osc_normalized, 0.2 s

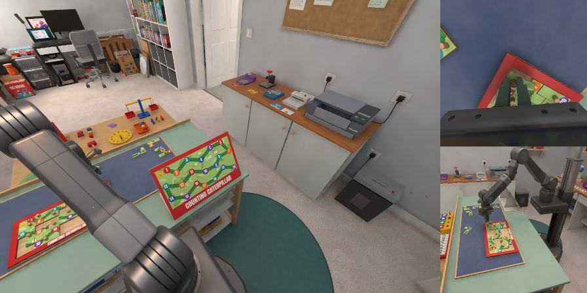R 659 145 827, 0 0 -100, -83 -56 0, 10. Base. Head -38 44. Camera -108 -43 1544, 58 -45 -69, -61 -79 0

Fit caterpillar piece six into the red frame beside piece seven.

[-0.006, -0.002, -0.067, -0.004, -0.007, -0.004, 1.00, 0.000, 0.000, 0.000, 0.000, 0.000]
